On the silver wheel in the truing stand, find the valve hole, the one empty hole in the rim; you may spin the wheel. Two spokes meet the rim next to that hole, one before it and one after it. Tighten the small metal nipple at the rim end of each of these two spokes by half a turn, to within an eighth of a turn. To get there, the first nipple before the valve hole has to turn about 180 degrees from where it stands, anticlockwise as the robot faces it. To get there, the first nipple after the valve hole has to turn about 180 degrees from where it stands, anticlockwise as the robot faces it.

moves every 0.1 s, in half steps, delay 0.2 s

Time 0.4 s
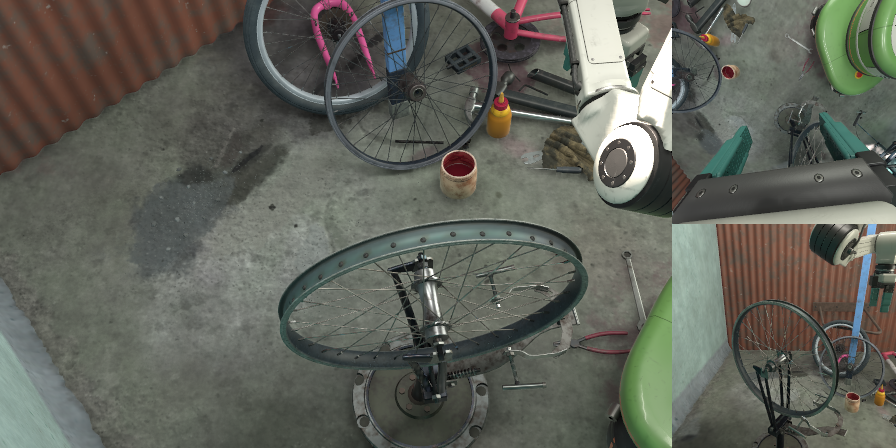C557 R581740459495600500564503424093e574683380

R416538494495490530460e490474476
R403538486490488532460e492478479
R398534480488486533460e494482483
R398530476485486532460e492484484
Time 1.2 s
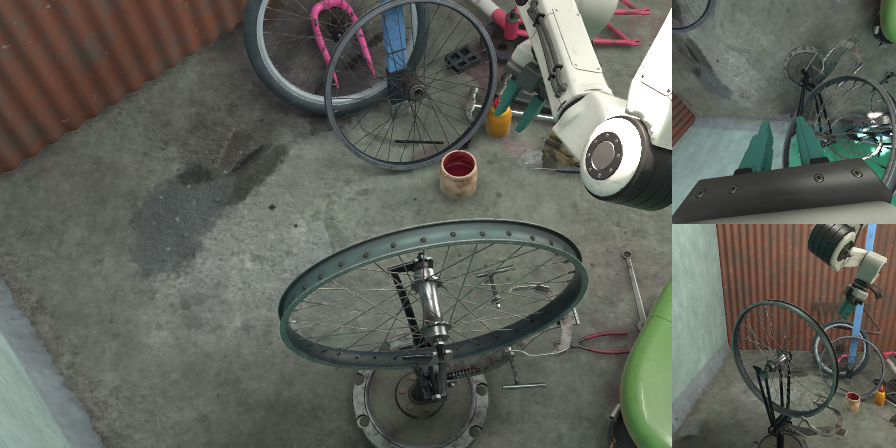C557 R545751451457588480572520434025e571683384

R417510464479478524500e491498505
R425506464477478521500e491500509
R432504463475476517500e490500512
R437502465476474515500e489502514
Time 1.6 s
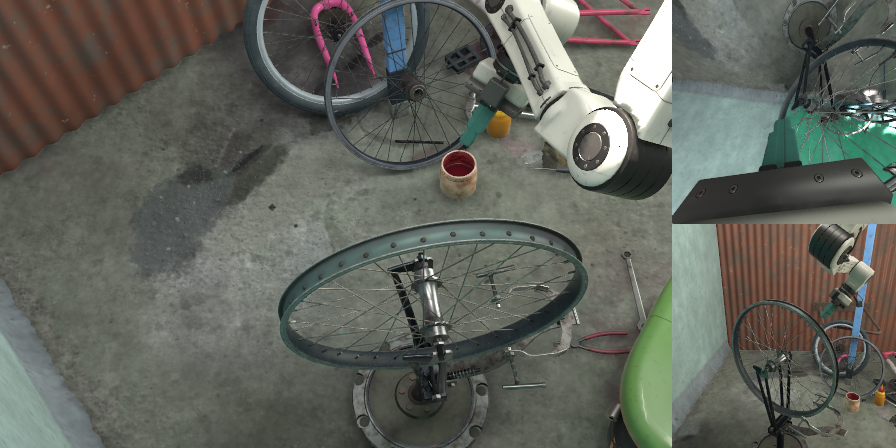C557 R526753442447573457579523443000e568686390

R444500466477472512500e489504517
R453500470478472509500e489504517
R461500473479474506500
R472500481482478505500
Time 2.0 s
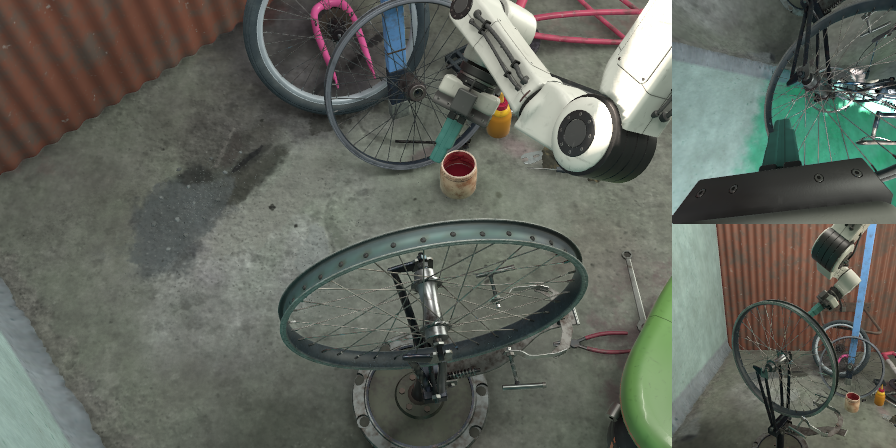C557 R515752434453560435588521457000e565689399

R482500487487484502500
R487502493491488500500e523514502
R489500492488486499500e556536512
R488500490487482497500e572546531
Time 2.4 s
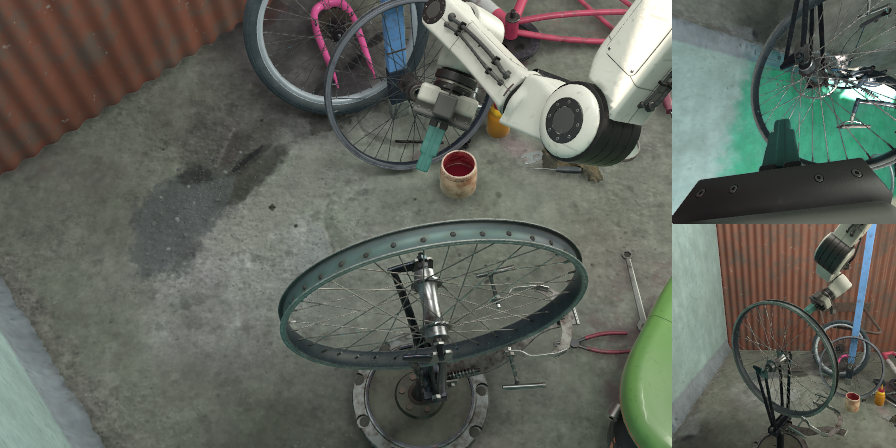C557 R511752431461554425592519465000e565691405

R487500488485480497500e562542542
R487498491487482496500e544528543
R488498495488486495500e527518536
R491500496488490495500e518510527
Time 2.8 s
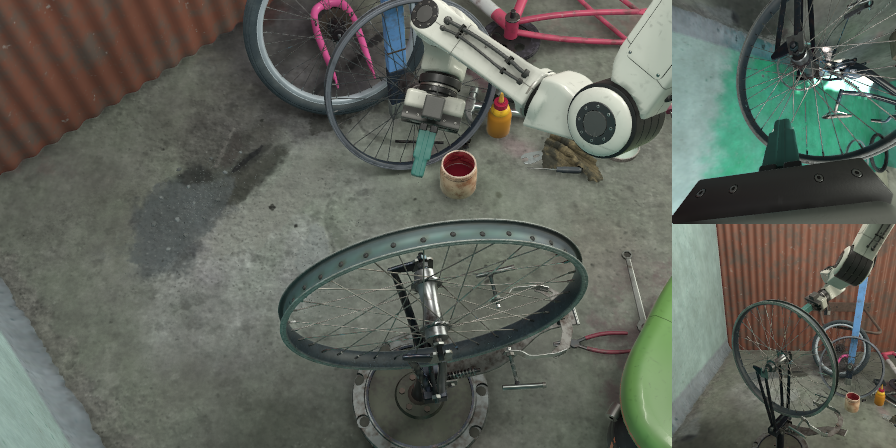C557 R509751428475547415597512478000e576700417

R494502496490490494500e511508521
R492500497492492493500e509506518
R491500496492494493500e507506514
R490500494490494489500e505504518
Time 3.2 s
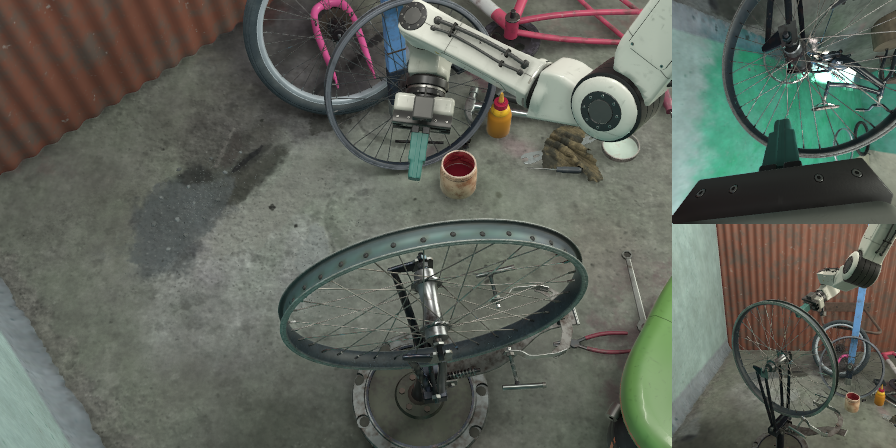C557 R508750426482542411598507484000e577702424

R485498488487492484500e499502525
R479496481486494478500e490498521
R474496475485498476500e483494506
R466494464486504473500e476490492
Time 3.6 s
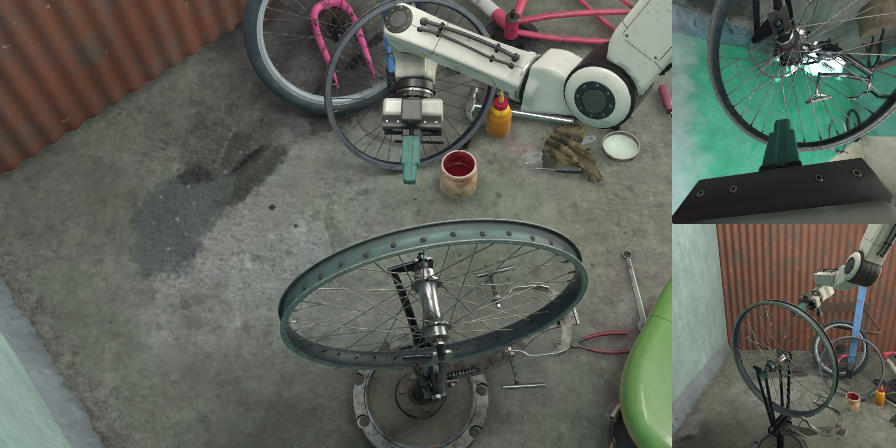C557 R506749423491536407599494488000e575702431

R457496455486508469500e475486481
R449498445488512468500
R449502439491516469500
R450504438493520468500
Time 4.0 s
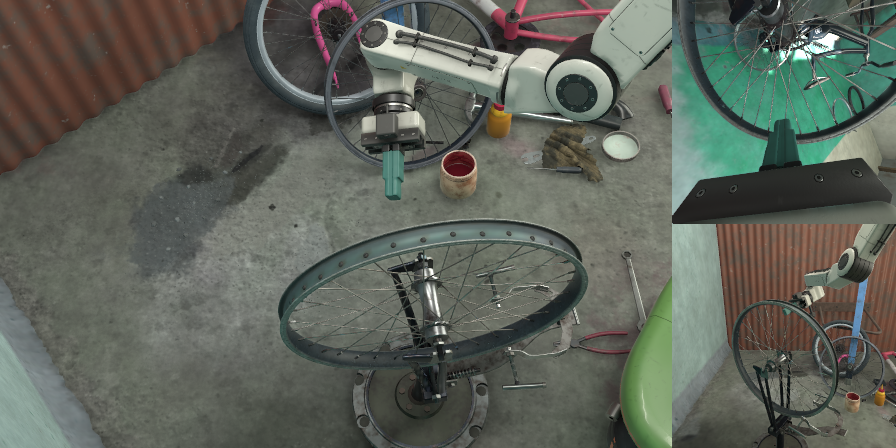C557 R497747413494528404595472485000e567698430

R452508441495520469500
R458512448498520474500
R465512457498516479500
R476512474499512485500e507500478
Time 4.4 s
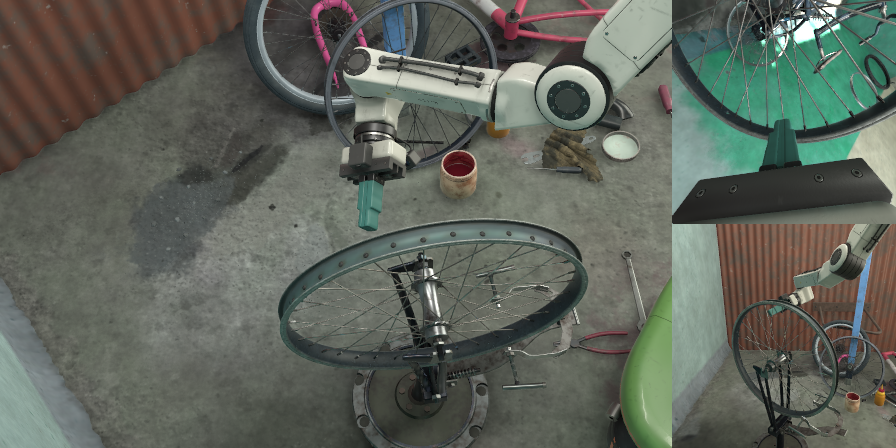C557 R487748398485527405582449473000e564696423

R481508485500508491500
R490506494500506496500
hold
hold
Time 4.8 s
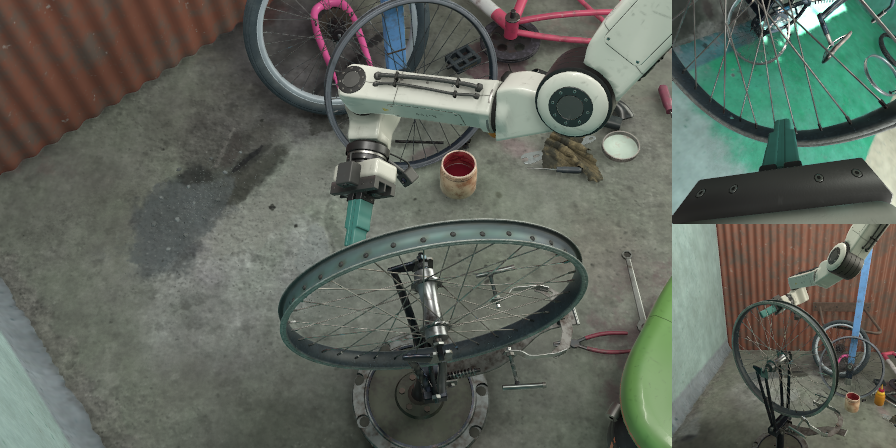C557 R484749395482527406577444469000e564696421

hold
R499504503
R498504501
R495506496
R491508487
R487512475
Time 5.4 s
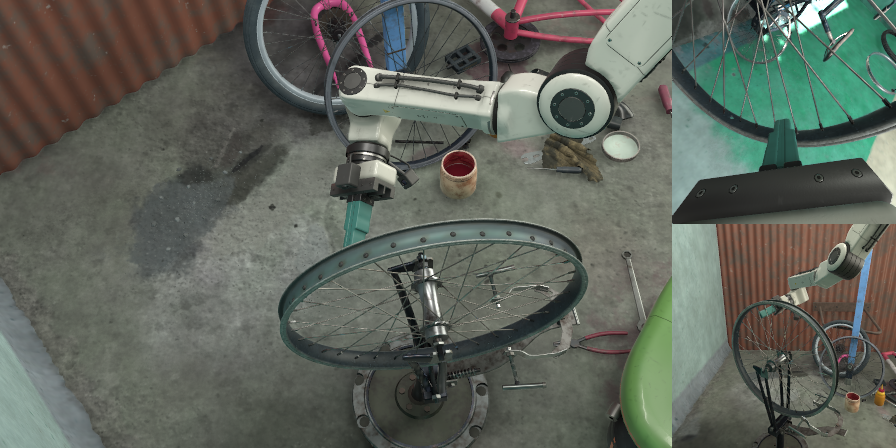C557 R483749394481527406577444469000e564696421

R486514464
R486516460
R491514460
R497508468499498503500
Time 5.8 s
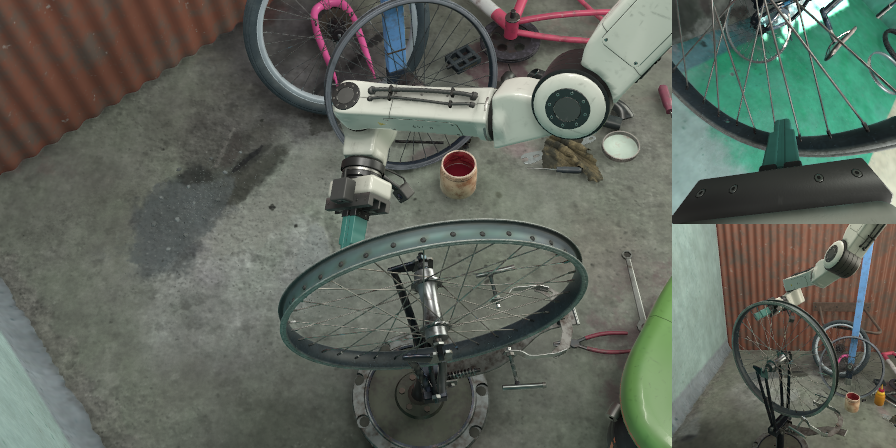C557 R481752387481527406577444469000e562694419

R504504478498498505500
R516494492497498508500
R530484501496496513500
R543476505493494517500e564530490
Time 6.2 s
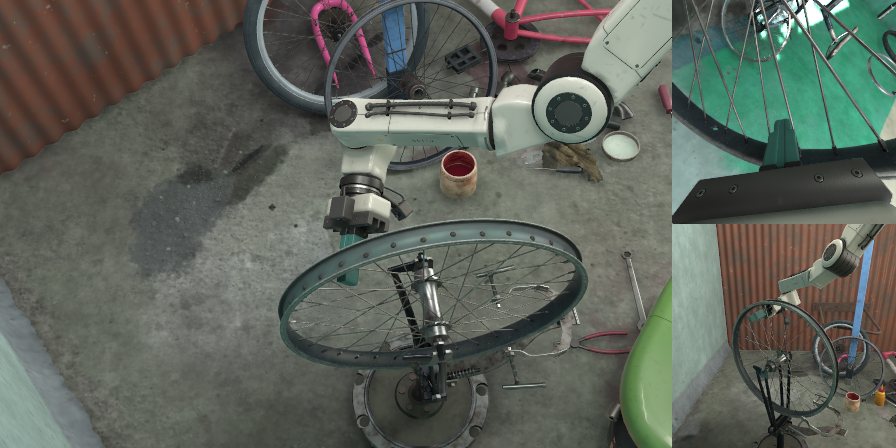C557 R482752381481526405579447470000e564694417

R553472507493492522500e576534499
R567472508491490527500
R577472510490490530500
R584478511491488531500
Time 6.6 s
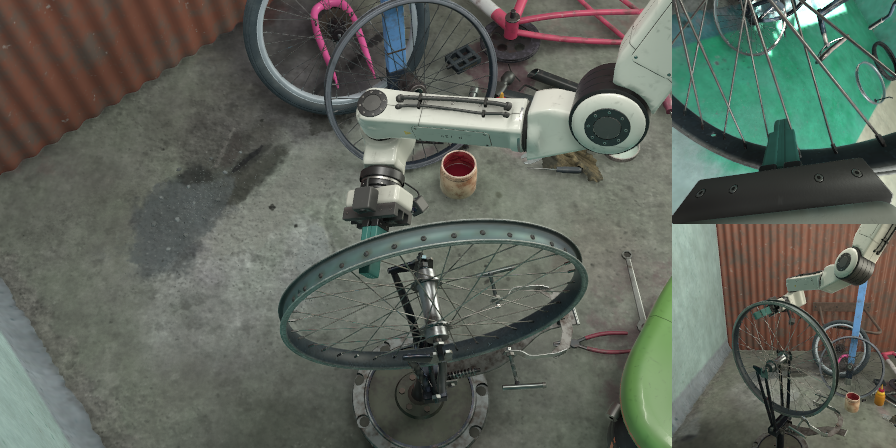C557 R493745382483519403588459477000e579701418

R588484514490488534500
R590492514490488534500
R590500514492486533500e580508621
R589510515492486533500e560496604
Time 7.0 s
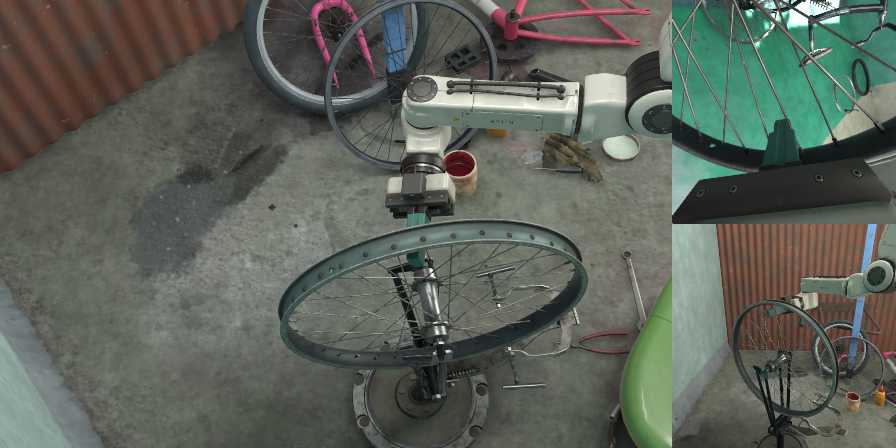C557 R512741383488510401597480486000e600708434

R589518515494488532500e548492581
R589526515494488532500
R586534515494486532500
R582544515497486533500
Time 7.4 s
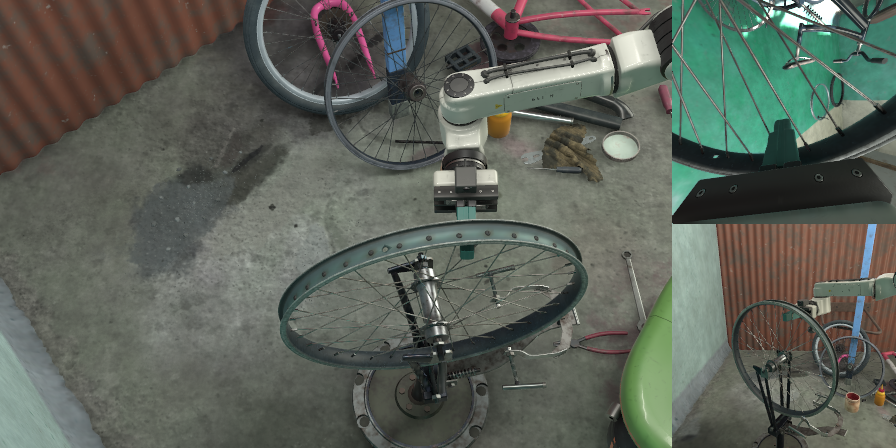C557 R531744386496504400600504496000e611706454

R576548513498488532500
R570554514498488532500
R565558514498488532500
R555558510499488530500
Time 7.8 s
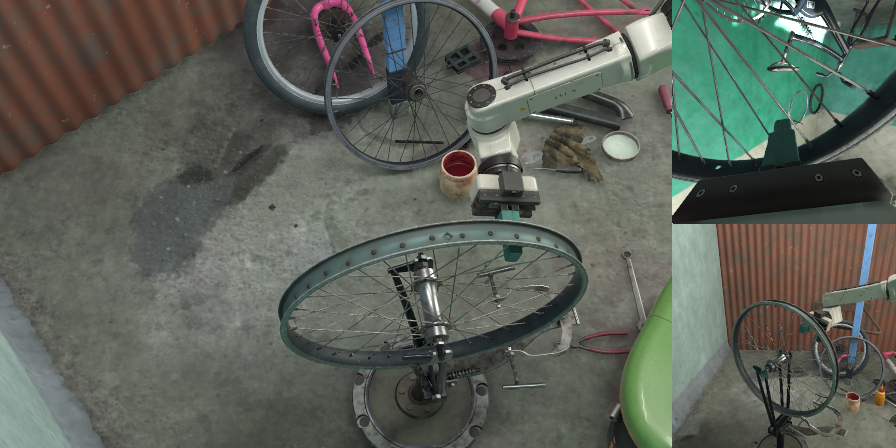C557 R547753388504502400596528504000e616705460

R543554509501490524500
R529546508501492520500
R522536507501494515500
R513526504501496511500
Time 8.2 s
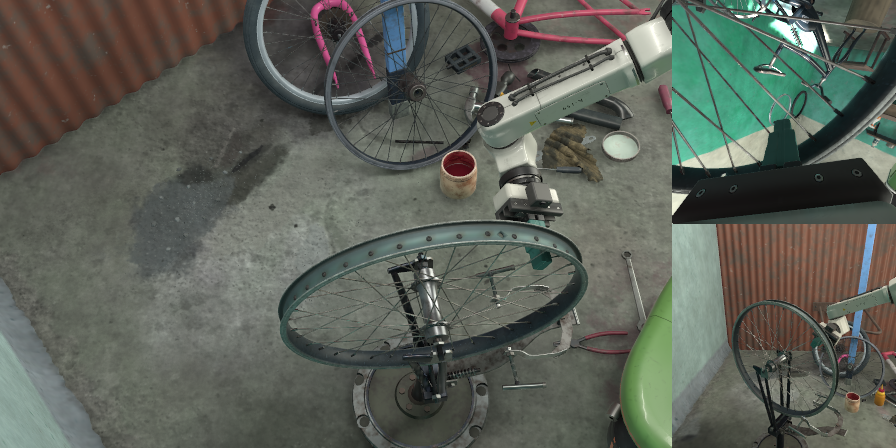C557 R557764390510503401589545511000e615705459

R508518507
R499510516e500502491
R495504530e502502495
R491500552
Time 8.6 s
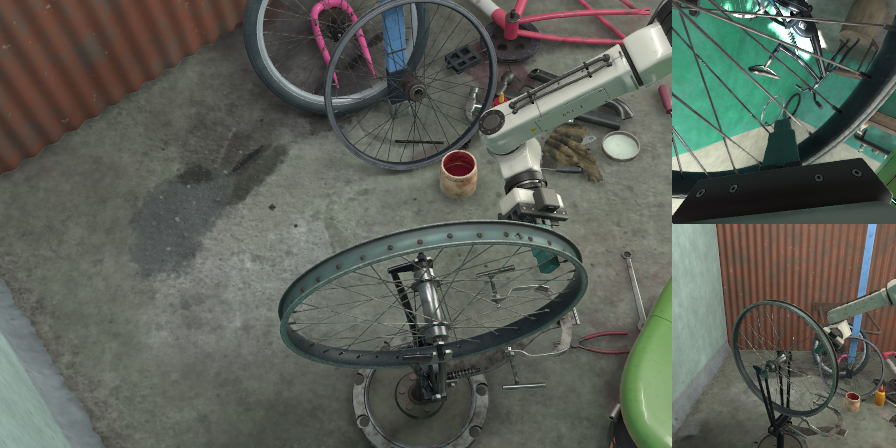C557 R560767392512504401586550512000e614705457

R484492566501500502515
R465464554
R448438531498500501500
R446430509
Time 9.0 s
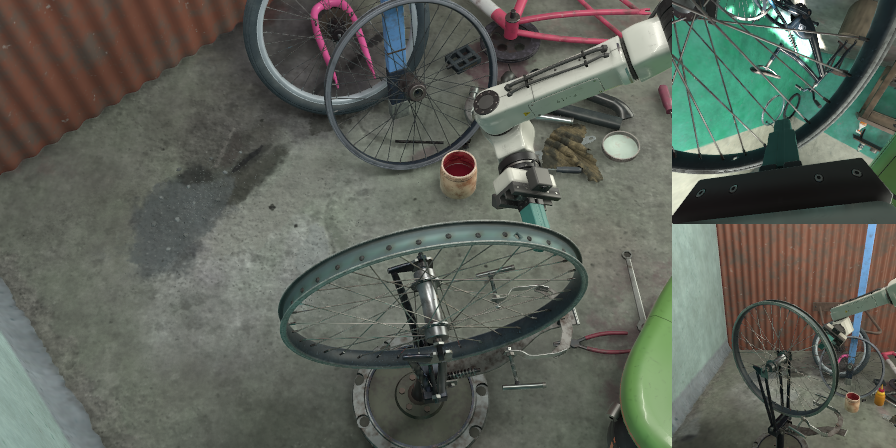C557 R554761403512505401586550513000e614705460

R452438498498500501500
R466458495
R479476497
hold
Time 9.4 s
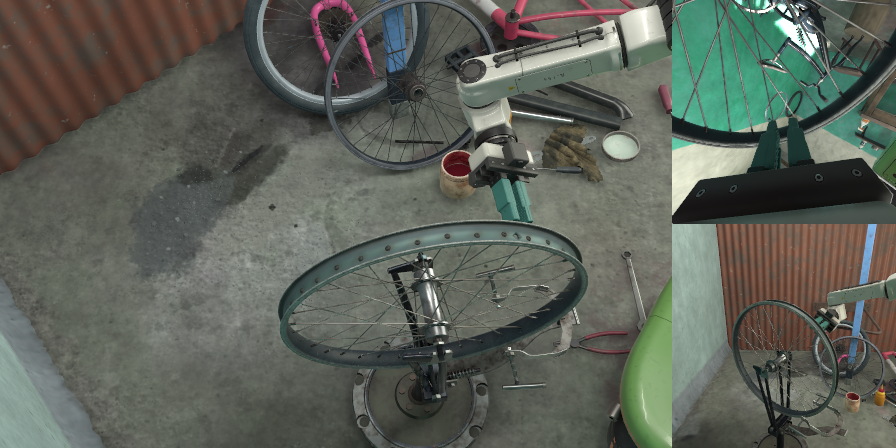C557 R546749402512505401585551512015e613704461

R496500502
R497504504500500500500
hold
R498504501
R499504498503496501500
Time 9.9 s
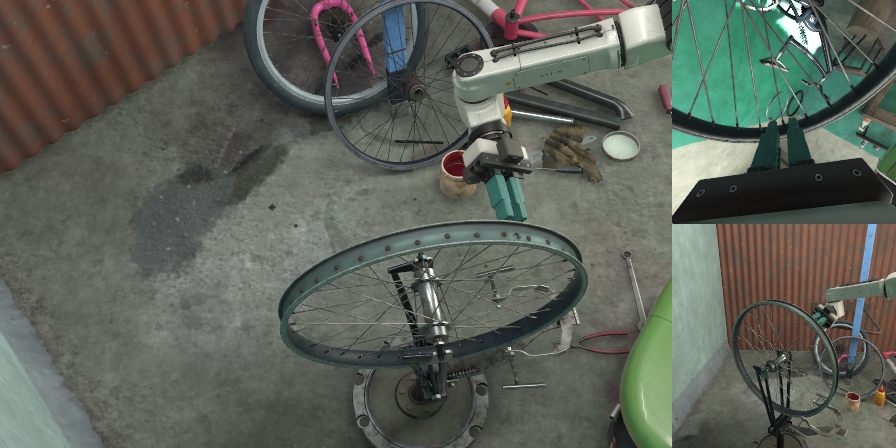C557 R545748402512505401585551512015e613704461

R497502495505492502500e490504485
R494500488511484503500
R490500480514478506500
R492502475517472507500e462506479
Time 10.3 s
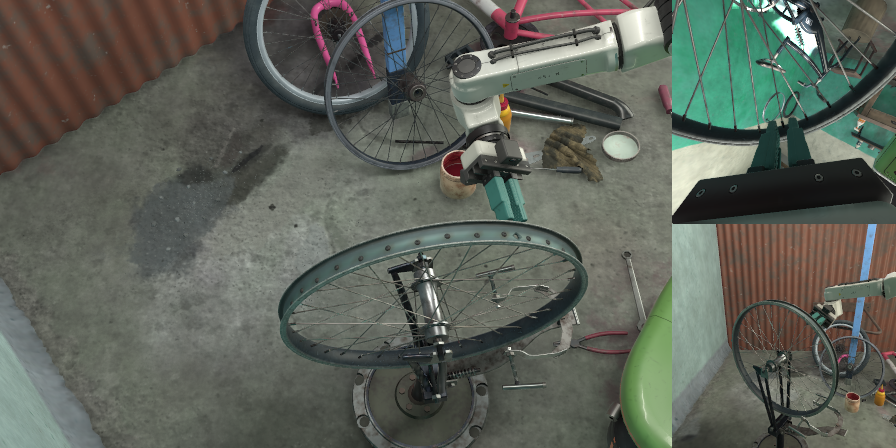C557 R545748400518509402583551520015e611705459

R495502473519470506500e454502494
R499504476521468505500e449494515
R503506480522468507495e443488525
R504508482520468508500e442488514
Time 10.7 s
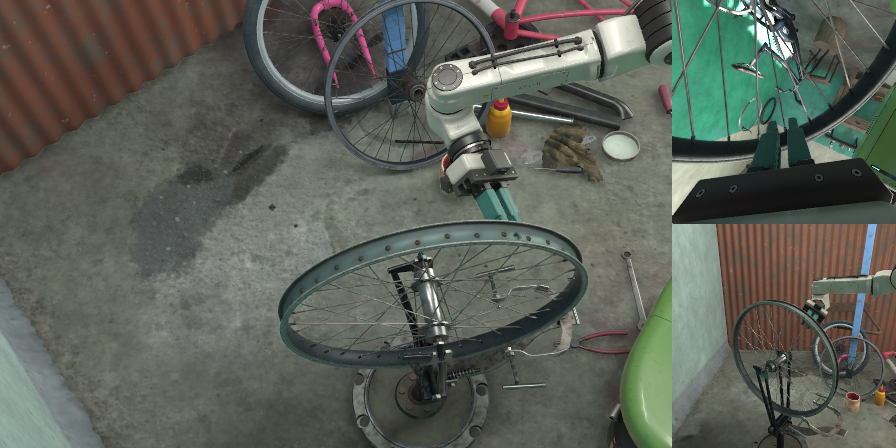C557 R544748395538523410574551544015e602705459

R506508486517468507500e442488505
R506508490516470505500e439486509
R506506495513476504500e440482515
R504504498510484502500
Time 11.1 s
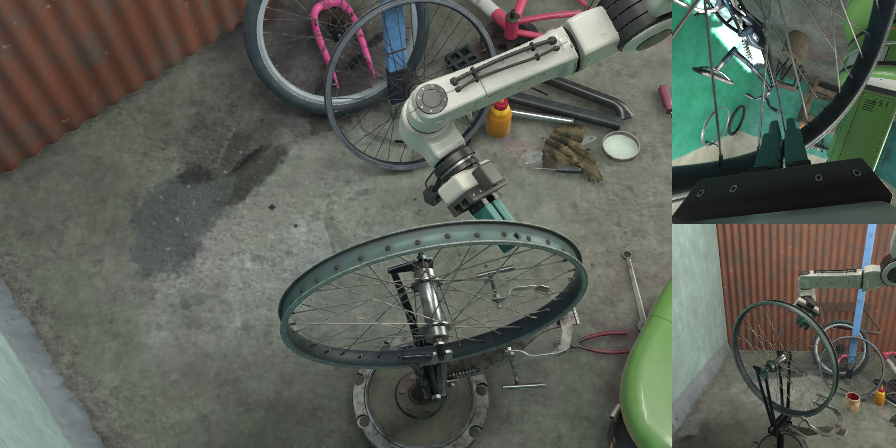C557 R545749391556537426558546567010e590701464

R501502502505490502500
hold
hold
R501504502500500500490
